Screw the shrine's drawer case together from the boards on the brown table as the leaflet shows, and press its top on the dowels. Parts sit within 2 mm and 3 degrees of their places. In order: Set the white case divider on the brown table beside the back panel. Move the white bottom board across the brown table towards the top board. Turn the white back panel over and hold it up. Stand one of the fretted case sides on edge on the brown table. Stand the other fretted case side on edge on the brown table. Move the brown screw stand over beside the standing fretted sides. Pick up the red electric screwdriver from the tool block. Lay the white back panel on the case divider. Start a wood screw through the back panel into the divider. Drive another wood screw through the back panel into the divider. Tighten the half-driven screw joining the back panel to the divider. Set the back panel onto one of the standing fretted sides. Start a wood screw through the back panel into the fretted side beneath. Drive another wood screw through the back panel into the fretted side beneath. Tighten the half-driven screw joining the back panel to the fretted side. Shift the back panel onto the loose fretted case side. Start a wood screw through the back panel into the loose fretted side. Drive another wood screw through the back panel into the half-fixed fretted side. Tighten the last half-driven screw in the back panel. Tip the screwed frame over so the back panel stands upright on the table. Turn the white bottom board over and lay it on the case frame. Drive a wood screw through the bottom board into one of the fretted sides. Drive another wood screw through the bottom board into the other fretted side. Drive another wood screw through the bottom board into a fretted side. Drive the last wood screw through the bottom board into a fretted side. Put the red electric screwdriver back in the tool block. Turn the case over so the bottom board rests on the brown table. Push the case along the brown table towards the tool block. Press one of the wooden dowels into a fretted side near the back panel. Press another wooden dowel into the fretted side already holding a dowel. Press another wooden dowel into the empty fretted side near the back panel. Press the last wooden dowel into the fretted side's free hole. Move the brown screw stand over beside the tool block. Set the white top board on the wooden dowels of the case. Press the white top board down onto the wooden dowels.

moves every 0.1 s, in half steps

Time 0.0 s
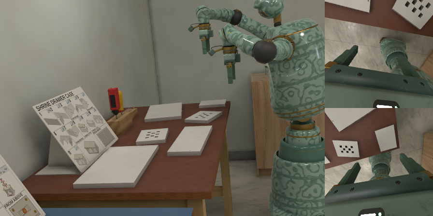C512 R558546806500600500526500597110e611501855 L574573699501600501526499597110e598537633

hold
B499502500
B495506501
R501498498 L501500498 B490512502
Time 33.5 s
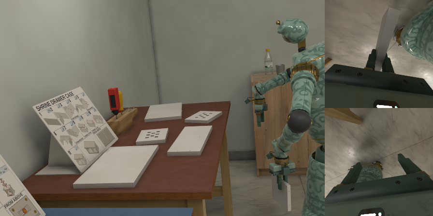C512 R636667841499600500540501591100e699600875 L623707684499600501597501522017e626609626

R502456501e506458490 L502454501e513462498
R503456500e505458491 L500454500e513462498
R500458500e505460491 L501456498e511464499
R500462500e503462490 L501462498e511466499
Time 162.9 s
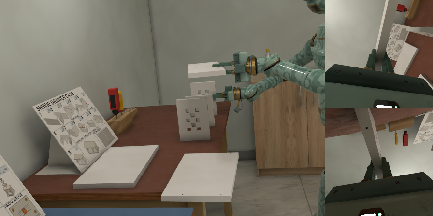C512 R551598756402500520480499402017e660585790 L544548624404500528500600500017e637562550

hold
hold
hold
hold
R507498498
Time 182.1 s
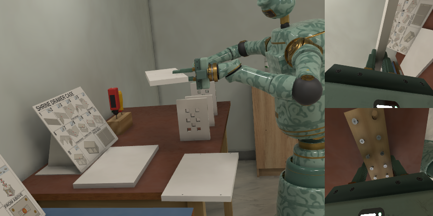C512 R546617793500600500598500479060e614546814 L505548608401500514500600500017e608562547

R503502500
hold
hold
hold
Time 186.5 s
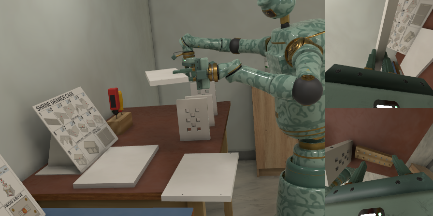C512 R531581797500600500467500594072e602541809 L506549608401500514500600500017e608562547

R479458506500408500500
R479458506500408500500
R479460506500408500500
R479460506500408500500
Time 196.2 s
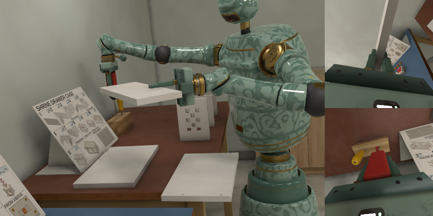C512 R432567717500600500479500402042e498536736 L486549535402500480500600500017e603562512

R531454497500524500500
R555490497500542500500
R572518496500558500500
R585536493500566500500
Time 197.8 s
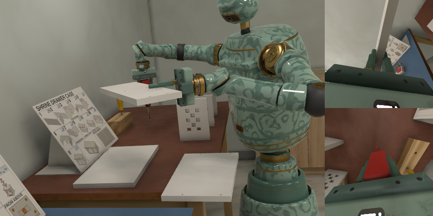C512 R472581713500600500402500478042e521538765 L486549535402500480500600500017e603562512

R503490500 L504490501
R504482501e503486500 L504480501e500492503
R504472501e506476500 L504468501e500486506
R504462501e504468498 L504458501e501480508
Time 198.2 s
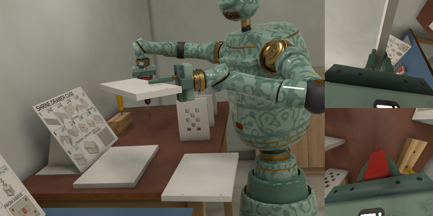C512 R473577713500600500402500478042e522535765 L487544535402500480500600500017e603560512

R502454501499500502500e504466495 L504454501e501474508
R502446501e505460497 L502446501e499470507
R502446501e504458495 L502444501e498468509
R503450500e504456495 L504446501500500506500e499466507
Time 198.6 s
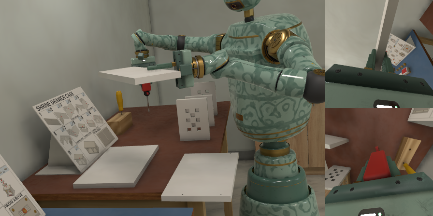C512 R473567713499600499402499478042e522527765 L487534535402500480500600500017e603554513

R503456500e504460495 L503454500e502470507
R502458501e503462497 L502458501500500503500e499472507
R502460501e503462497 L502458501e499470507
R502460501e503462497 L503458503e499470507
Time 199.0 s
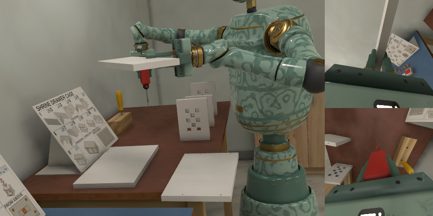C512 R473558713499600500402499478042e523519764 L487526535402499480499600500017e604546515

R503460500e503462497 L503458500e501470508
R503456500e503460497 L503454500e499466507
R502458501e503460497 L503458500e500468506
R502464501e503466497 L502464501e499472507
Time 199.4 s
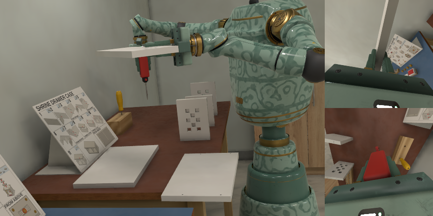C512 R473550713499600500402499478042e524511763 L487518535402499480499600500017e604539516

R502460501e503464497 L502460501e499470507
R502458501e503460497 L502456501e499466507
R503458500e503458497 L503456500e500466506
R503460500e501462496 L503458500e500468506
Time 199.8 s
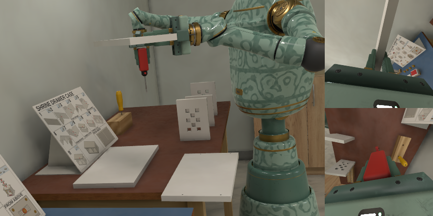C512 R473542713499600499402499478042e524503762 L487509535402499480499600500017e604532517

R502460501e501464496 L502460501e499470507
R502458501e501460496 L502456501e499466507
R502454501e501458496 L502454501e499464507
R503454500e501456496 L503452500e499462504
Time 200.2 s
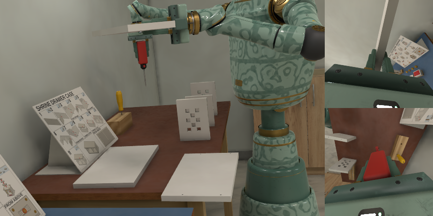C512 R473534713499600500402499478042e525494762 L487501535402499481499600500017e604524518

R503458500e501460496 L503458500e499466504
R502462501e501464496 L503462500e499470504
R502466501e500468497 L502464501e499474507
R502462501500500500500e501464496 L502460501e499470507
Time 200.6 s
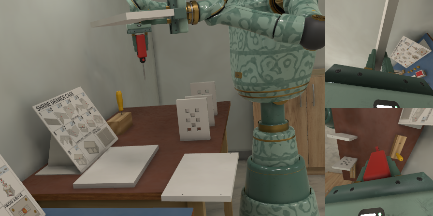C512 R473526713499600500402499478042e525487761 L487494535402499480500600500017e604517519

R502458501e501460496 L502456501e498464506
R503458500e501460496 L502458501e498466506
R503466500e500464497 L503464500e500470506
R503474500e500470497 L503474500e502476507
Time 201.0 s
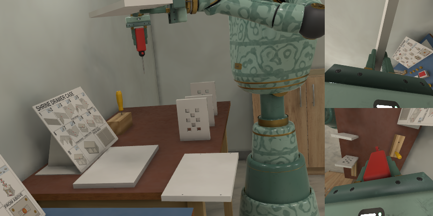C512 R473519713500600500402500478042e526479761 L487486535402499480499600500017e605510519

R502484501 L502484501502500501500e500488506
R502492501 Le499500504
hold
hold
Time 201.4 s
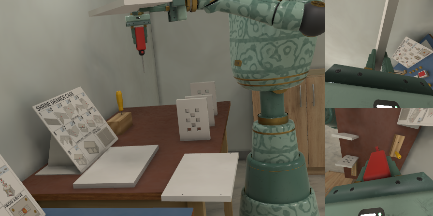C512 R472518713500600500402500478042e526477761 L486486535402500480500600500017e605508520

hold
hold
B498499497
B493497486
B485494471
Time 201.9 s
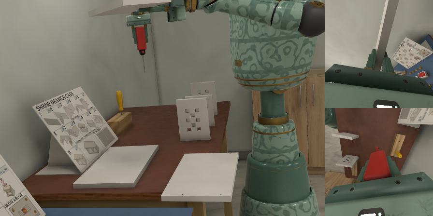C512 R474518715500600500402500480042e529477763 L485486537402500482500600500017e604508521

R505496507500500500500 B476491455
B469489443
B464487434
B462486429
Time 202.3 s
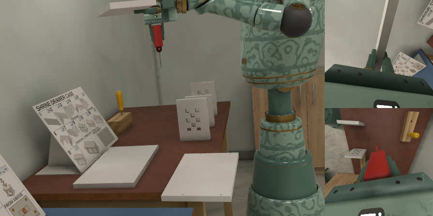C512 R497518744500600500400500495042e558477781 L480486566400500498500600500017e594508531

L504494498500500503500 B462486430
B464487434
L503496497500500503500 B469489443
B476491455
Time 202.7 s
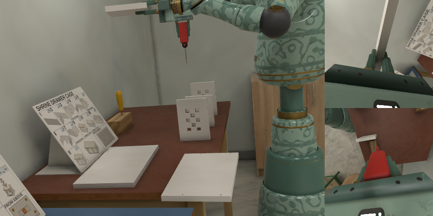C512 R526518770500600500401500513042e596477797 L479485597401500515500600500017e584508544

B484494471
B493497487
hold
hold
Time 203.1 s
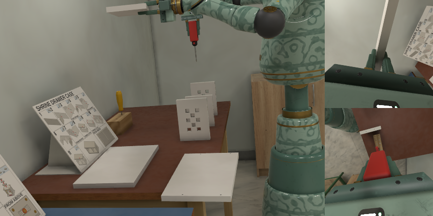C512 R540518778500600500402500520042e608477800 L480486610402500522500600500017e582508548

hold
hold
hold
hold
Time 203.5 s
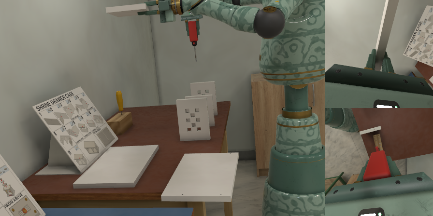C512 R540518778500600500402500520042e608477800 L480485610402500522500600500017e582508548

hold
hold
hold
hold
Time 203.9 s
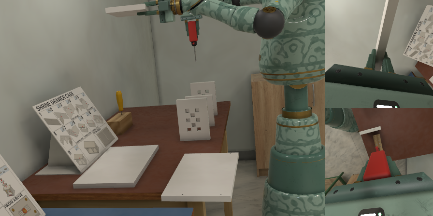C512 R539518778500600500402500520042e607477800 L480486610402500522500600500017e582508548

L503496500e500488494
Le500472487
Le499456483
L503496500e499454483
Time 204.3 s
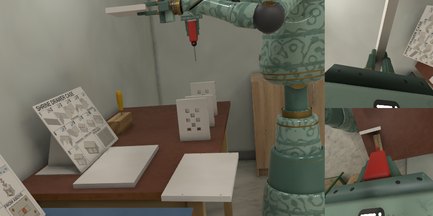C512 R539518778500600500402500520042e607477800 L480486610402500522500600500017e582502546

L504498498e499454486
Le499458489
Le499462492
L501496498502500501500
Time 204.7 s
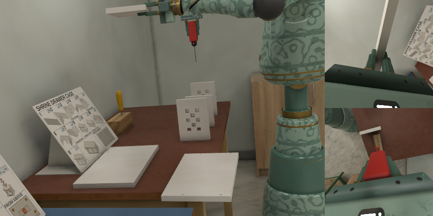C512 R539518778500600500402500520042e607477800 L480486610402500522500600499017e581493543

Le500484497
hold
hold
hold
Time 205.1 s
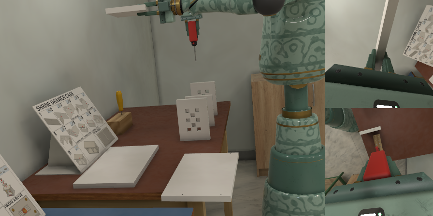C512 R539518778500600500402500520042e607477800 L480486610402500522500600500017e581491543

R503514500 L512510505
R503536500 L522528511502502501500
R504568501 L537554521502506501500
R503594503 L546576529502508501500
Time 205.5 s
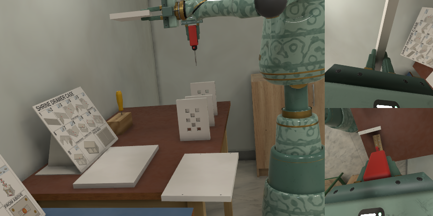C512 R539526778500600500402500520042e608480801 L484492612403500524500600500017e583494542

R503610503 L555592534502508501500
R504616501 L558596536502508501500
R504618501 L558598536500510503500
R504616501 L560600538502510501500
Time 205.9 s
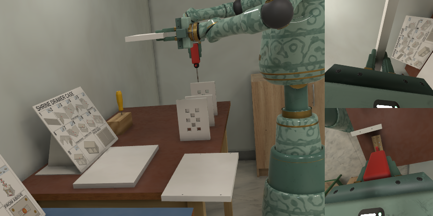C512 R540551779500600500402500520042e609490800 L495513619405499530499600500017e587502543

R503604503 L561600536502508501500e512544510
R503586500 L560598535502508501500e511544515
R503558500 L557598535502508501500
R503530500 L557600535500508500500
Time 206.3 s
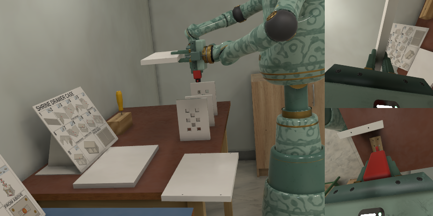C512 R540569779500600500402500520042e608497798 L506532626406499535499600500017e591513546

R503510500 L560598535500508500500
L560598535500508500500
L558596534502508501500
R500498500 L554588532502508501500e512546529
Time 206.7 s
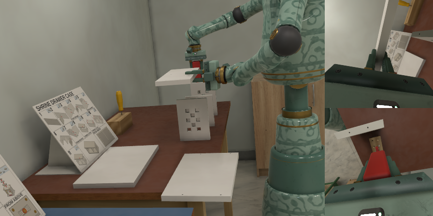C512 R540572779500600500402500520042e608498798 L520557634409500541500600500017e595524551

L540566524
L524540515500502500500
L512518508
L506504502502502501500
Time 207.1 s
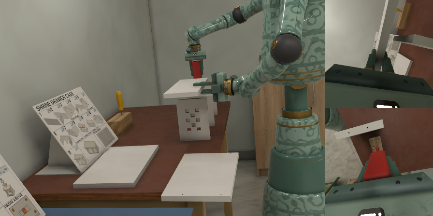C512 R540572779500600500402500520042e608498798 L526568638410501543500600499017e596530555

hold
hold
hold
R500500497 L501494498503500503500
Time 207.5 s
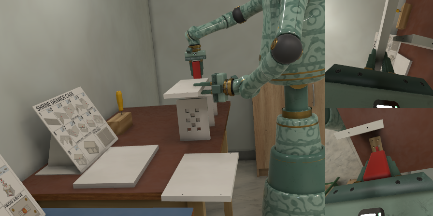C512 R540572779500600500402500520042e608498798 L526568638410501544500600499017e596530555

R498504496
R500508497
R500508500
R500508500 L502496501
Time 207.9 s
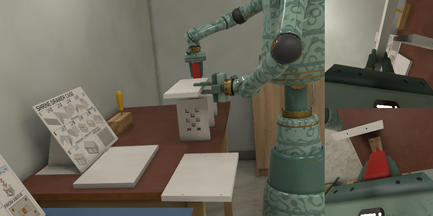C512 R539574779500600500402500520042e607499797 L526567638410500544500600500017e596529555

R501508498
R501510498
R503508500
R503508500
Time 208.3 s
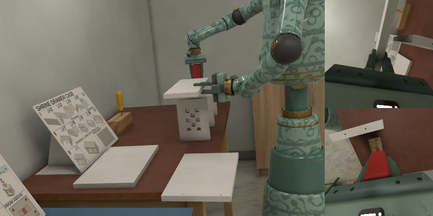C512 R539577779500600500402500520042e607500797 L526567638410500544500600500017e596530555

R502508501
R500508500
R501508498
R503494500
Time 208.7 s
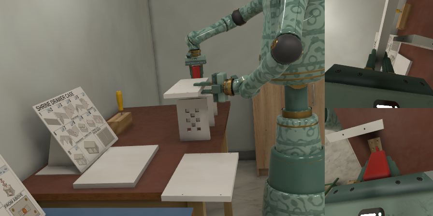C512 R539578779500600500402500520042e606501796 L526567638410500544500600500017e596530555

hold
hold
hold
hold
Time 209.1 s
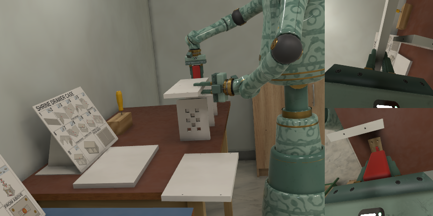C512 R539578779500600500402500520042e607501796 L526567638410500544500600500017e596530555

hold
R500498500
R500502500
R500504500
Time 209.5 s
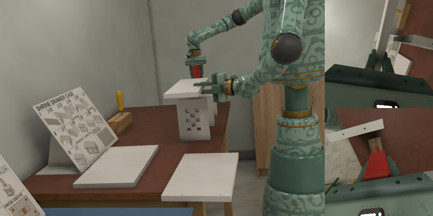C512 R539578779500600500402500520042e606501796 L526567638410500544500600500017e596530555

R501504498
R501504498
hold
R502504501
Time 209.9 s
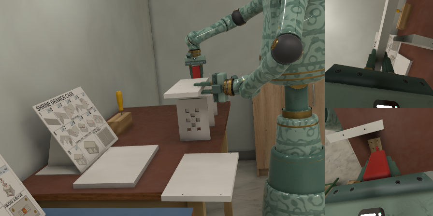C512 R539578778500600500402500520042e606501796 L526567638410500544500600500017e596530555

hold
hold
hold
hold
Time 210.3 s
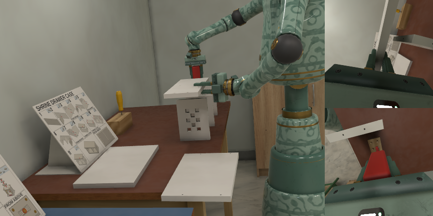C512 R539578778500600500402500520042e606501796 L526567638410500544500600500017e596530555

R503492500
R503476500
R500446500
R500422497
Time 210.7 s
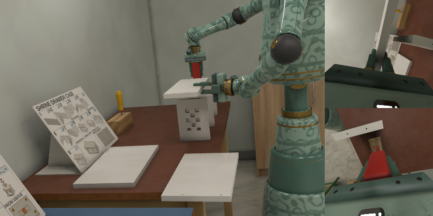C512 R539571779500600500402500520042e607499797 L526567638410500544500600500017e596530555

R498404487
R495394478
R492386467
R491382458
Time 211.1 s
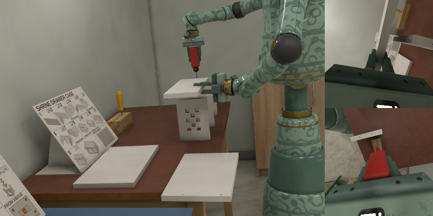C512 R538549773500600500402500520042e607492799 L526567638410500544500600500017e596530555

R489378451
R489378448
R490384444500502500500
R489394438
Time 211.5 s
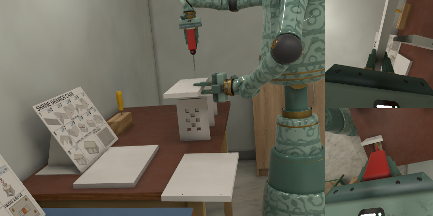C512 R536525763500600500402500521042e601482797 L526567638410500544500600500017e596530555

R484422420500500500500
R479452401
R478478384 L501498498
R477490376
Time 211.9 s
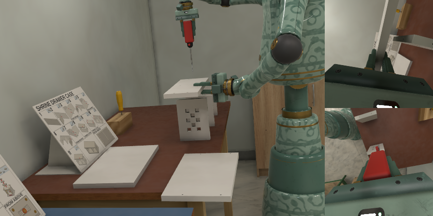C512 R532517745500600501402500521042e588474788 L526567638410500544500600500017e596530555

R477496373
R477496376
R477496378
R479496385
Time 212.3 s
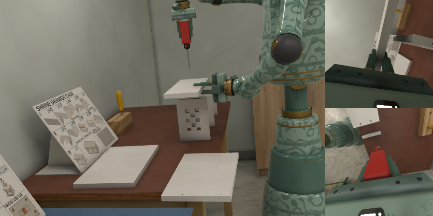C512 R526517715501600501402501521042e574472772 L526568638410500544500600500017e596530555

R484496413
R491496445
R497498476
R500498494
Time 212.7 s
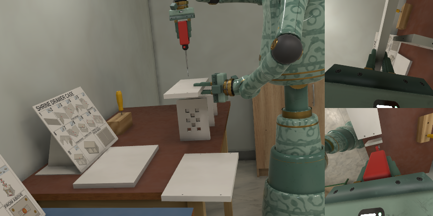C512 R524517705500600500402500521042e568471762 L526568638410500544500600500017e596530555

hold
R503496500
L502496501
L504496514
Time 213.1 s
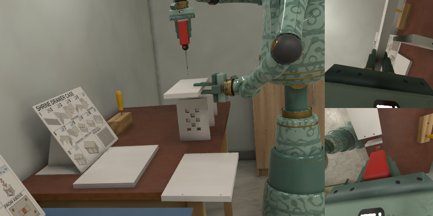C512 R525517705500600500402500520042e568471762 L526568638410500544500600500017e596530555

L507496529
L513496553
L519498574
L521498586
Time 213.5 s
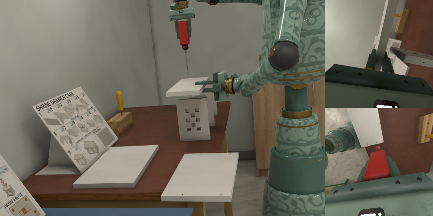C512 R524517705500600500402500520042e568471762 L529568651410500544500600499017e596535562

L521498589e493542564
L522498592e491540569
L522498592e496540573
L522498592503500503500e499536575
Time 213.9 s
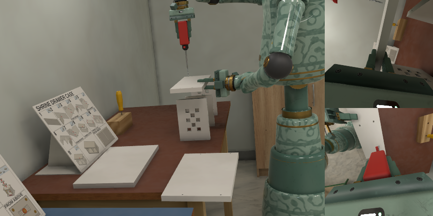C512 R524517705500600500402500520042e568471762 L533568670410500544500600499017e595544576

L522498592
L523496590
L523500588
L519506576
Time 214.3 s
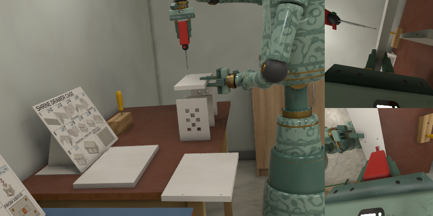C512 R525517705500600500402500520042e568471762 L537569689410500543500600500017e596551593

L516516558
L510530532
L505540512
L502544501e499502517
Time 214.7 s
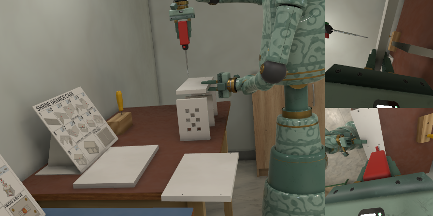C512 R525517705500600500402500520042e568471762 L539576696410500544500600500017e598553603

L503542500e497500516
L501532498
L500520500
L501508498
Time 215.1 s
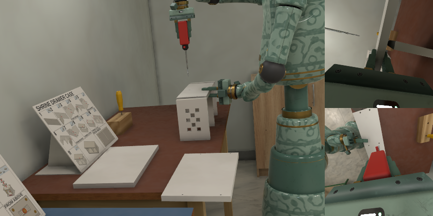C512 R525517705500600500402500520042e568471762 L539583696410500544500600500017e598553606

hold
L503496500
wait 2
L504498498
L504502498
